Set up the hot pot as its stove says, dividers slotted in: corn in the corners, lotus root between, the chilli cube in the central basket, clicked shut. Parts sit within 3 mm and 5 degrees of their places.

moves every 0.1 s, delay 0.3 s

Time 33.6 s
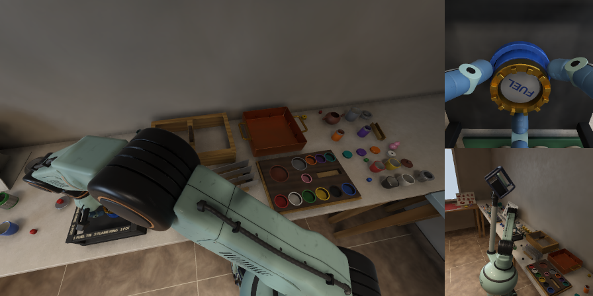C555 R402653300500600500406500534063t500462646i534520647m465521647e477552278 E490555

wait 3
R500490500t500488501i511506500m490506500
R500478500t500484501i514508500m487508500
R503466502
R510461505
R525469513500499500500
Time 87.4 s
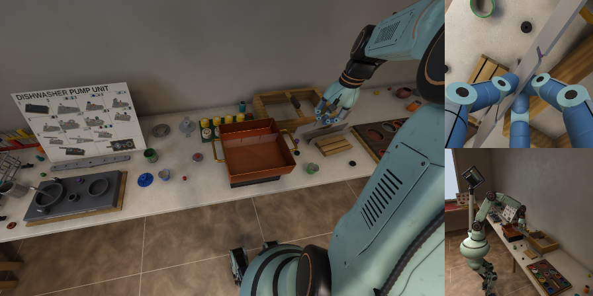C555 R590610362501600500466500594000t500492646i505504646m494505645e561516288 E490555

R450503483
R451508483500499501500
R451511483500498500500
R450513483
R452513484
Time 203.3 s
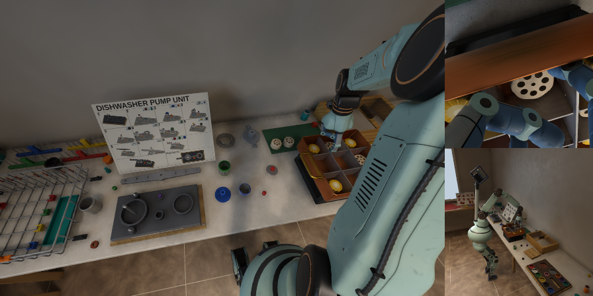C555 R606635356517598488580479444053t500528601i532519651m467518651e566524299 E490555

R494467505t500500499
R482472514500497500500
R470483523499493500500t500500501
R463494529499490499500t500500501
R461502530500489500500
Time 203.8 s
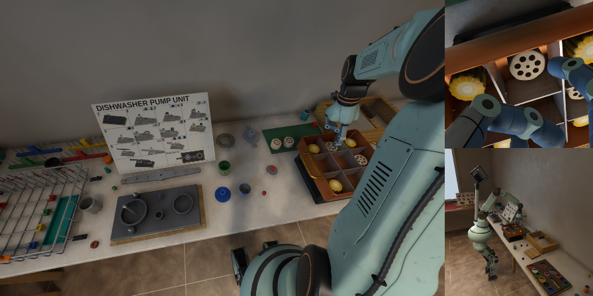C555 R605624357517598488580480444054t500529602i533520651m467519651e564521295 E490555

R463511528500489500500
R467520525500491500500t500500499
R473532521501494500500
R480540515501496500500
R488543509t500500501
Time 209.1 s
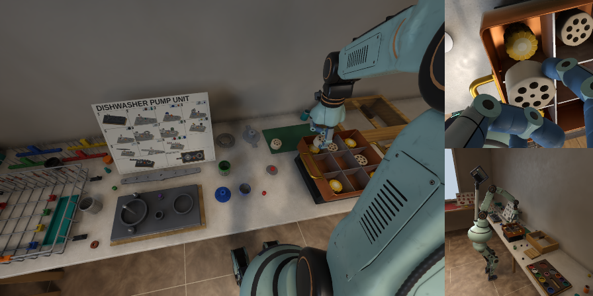C555 R587619346517598490583480448047t500529603i529516651m471516651e555513282 E490555

R503502490
hold
hold
hold
R499507500t500499500
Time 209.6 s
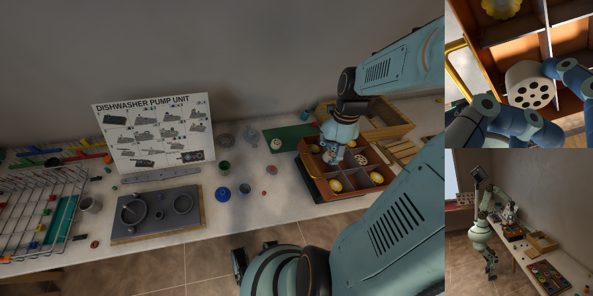C555 R591621333517598488580480444047t500529603i529515651m471516651e554510274 E490555

R499514500t500499501i498500500m502500500
R500519500t500499500
R500521500
R499520499t500500499
R499517500m503499499
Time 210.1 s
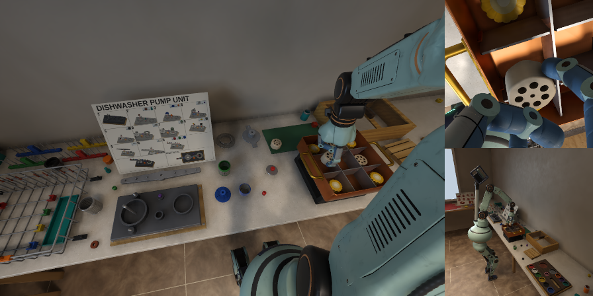C555 R590625333517598488580479444047t500528603i530516651m471516651e555511276 E490555

R500513500
R500509500
R500505500
hold
hold
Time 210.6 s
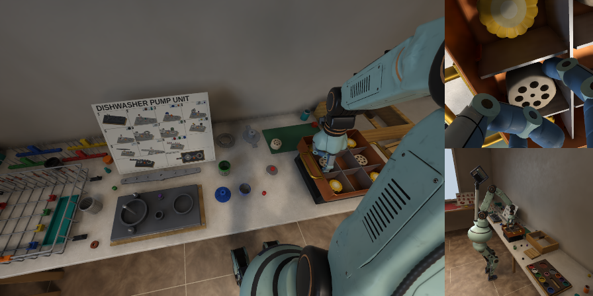C555 R590634333517598488580479444047t500528602i530516651m471515651e557513282 E490555

hold
Ri502501500m498501500
hold
hold
Ri502501500m498501500
Ri502501500m498501500
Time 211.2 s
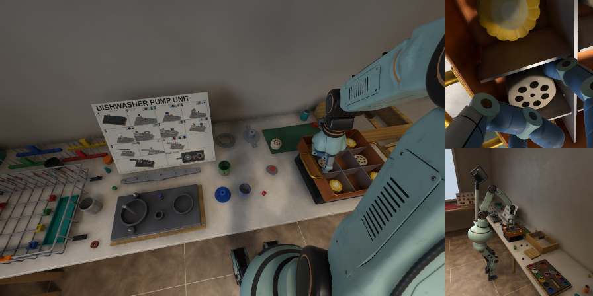C555 R590635333517598488580479444048t500528602i530516651m471515651e557513283 E490555

Rt500500499m498501500
Rt500501500i502501500m498501500
Ri502502500m498501500
hold
Rt500499500m498502500
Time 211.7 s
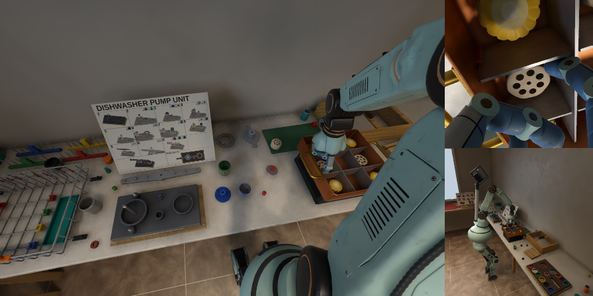C555 R590635333517598488580479444051t500528602i532517651m468517651e557513283 E490555

hold
hold
Ri500502500m500502500
Ri500501500m500501500
Rt500501500
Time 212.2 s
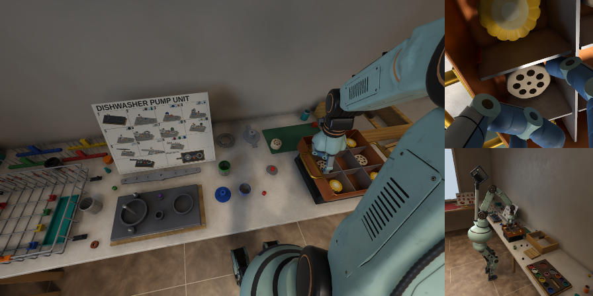C555 R590635333517598488580479444053t500528602i533518651m467518650e557513283 E490555

hold
Rt500500499
Rt500499500
Ri501500500
hold
Rt500501501
Rt500501500m499501500
Ri501501500
hold
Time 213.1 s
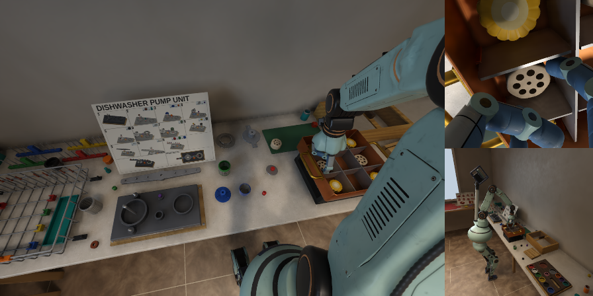C555 R590635333517598488580479444052t500528602i532518651m467518650e557513283 E490555

Rt500499500
R500498500t500499500m499500500
R500490500t500500501
R500480500i500501500m500501500
R498469503500498500500
R494463508500494500500t500500499
R487467517500483500500
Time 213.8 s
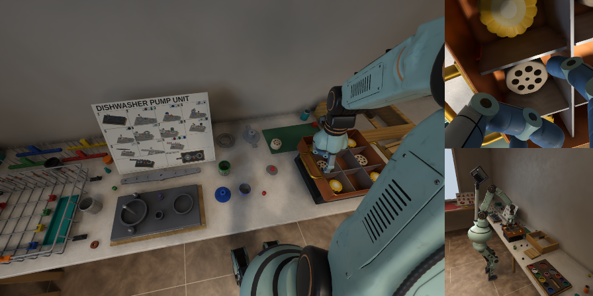C555 R590632333517598488580479444053t500528603i533518651m467518650e557513281 E490555

R482477524500472500500
R481486525499467500500
R482492523499465500500
R484495521500465501500
R486496519500465501500
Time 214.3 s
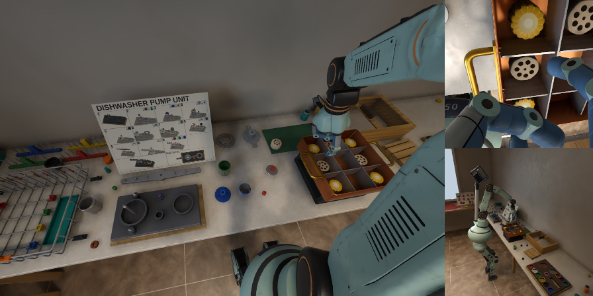C555 R584616342520598494593479471054t500528602i533519651m467519650e553510274 E490555

R486497519501464501500
R486500519501465501500
R486503519500465500500t500500499
R485508520500465500500t500500499
R484517521500465501500t500500501
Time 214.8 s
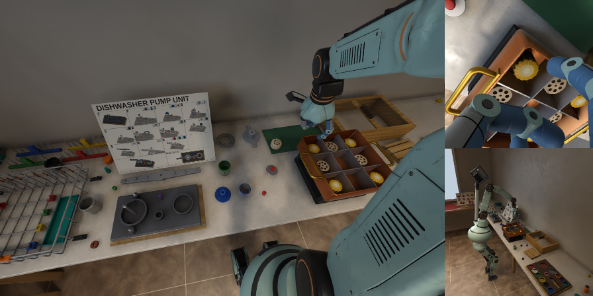C555 R576613353519598508591479536053t500528602i533519651m467519650e551510274 E490555

R484527521500466501500t500500501
R487538519501474501500
R489547515501482500500
R491549511501488500500
R493546509500491500500t500500499
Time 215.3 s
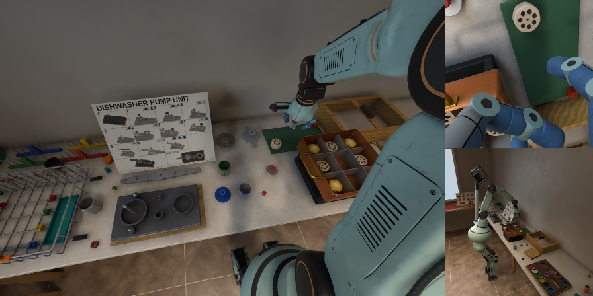C555 R567623365511598517551479583054t500528602i533519651m467519650e551513281 E490555

R495536506500494500500
R497524504501497501500t500500501
R498512501t500500501
R500504500500500500500
R500500500
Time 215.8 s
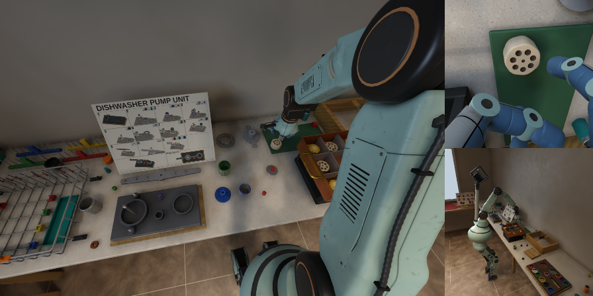C555 R563646370508598519535479591054t500528601i533519651m467519650e552522298 E490555

Rt500500499
hold
hold
R500510499t500500501
R499520499t500500501
R499523500500499500500
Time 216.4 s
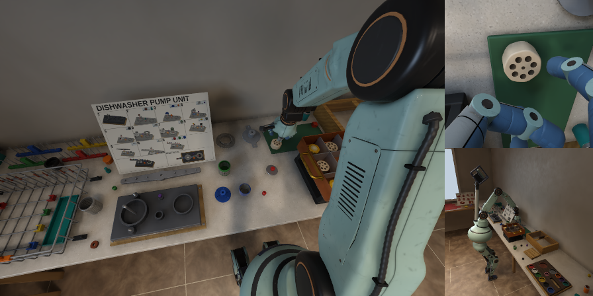C555 R563648371508598519535479591054t500528602i533519651m467519650e552523300 E490555

R500521500
R500517499t500500499
R500512500
R500506500
Rt500500501
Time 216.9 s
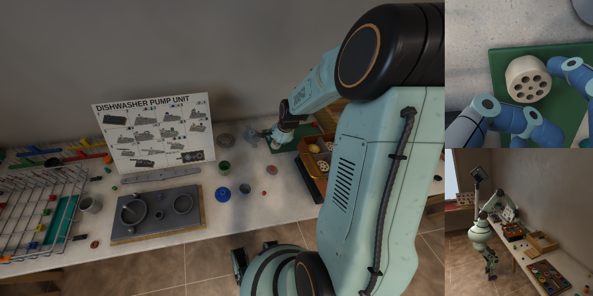C555 R563658370507598519534479592054t500528603i533519651m467519650e552527305 E490555

Rt500500501
hold
Ri499500499m502499499
Rt500500499i495497499m503498500
Ri496497500
Rm502498501
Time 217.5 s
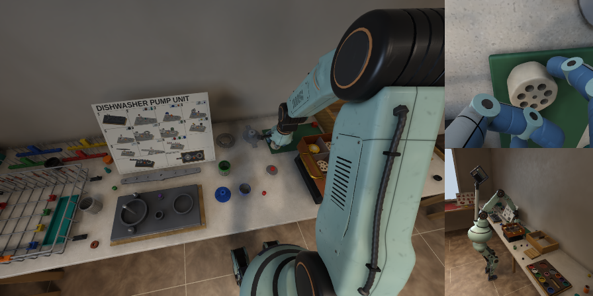C555 R563660370507598519534479592054t500528603i533519651m467519650e552529307 E490555

Rt500500501i497498501m502498501
hold
Ri496498500m504498501
R500501500m504499500
Rt500500499
hold
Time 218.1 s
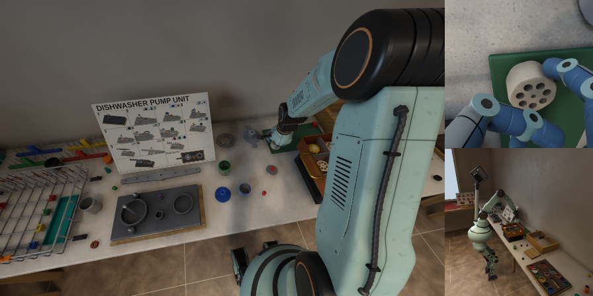C555 R563660371507598520534479592049t500529603i529516651m469517651e552529307 E490555

hold
hold
R499490500
R500478500
R500464500
R501455500
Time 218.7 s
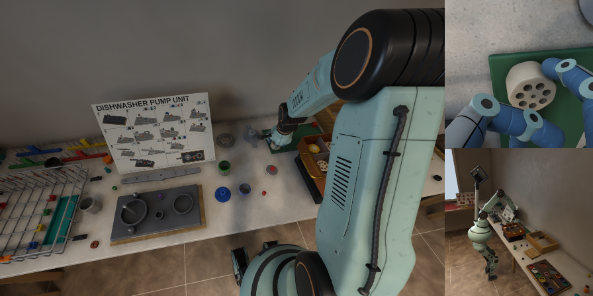C555 R563660370507598519534479592048t500529602i529516651m470517652e552529307 E490555

R504450497500499500500
R508449492500498501500
R514450486500495501500
R520454481500492500500
R525460476499487500500
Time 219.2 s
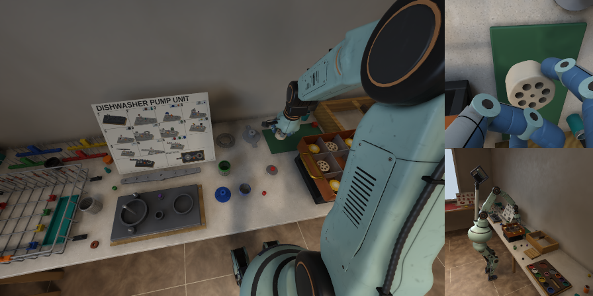C555 R564637369507598520533479592048t500529602i529515651m470517652e552520295 E490555

R529467472499483500500
R534479468500478500500
R537490465500474500500
R539499463499470500500
R539505463500468500500
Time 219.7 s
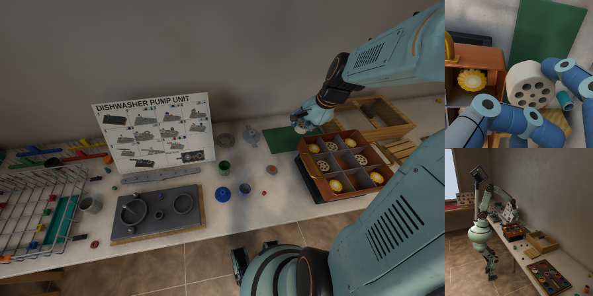C555 R576615357502598521511479597048t500528602i529515651m470517652e553510274 E490555

R540508463500467500500
R539508463500468499500
R539508462500470499500
R539508462499472499500
R538508464499476499500
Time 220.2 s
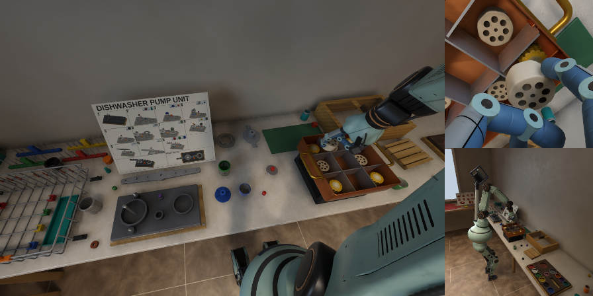C555 R597616336490598519456478587048t500528602i529515651m470517652e556508268 E490555

R535507468499481499500
R527505474499487499500
R518504482499492500500
R509502491
hold
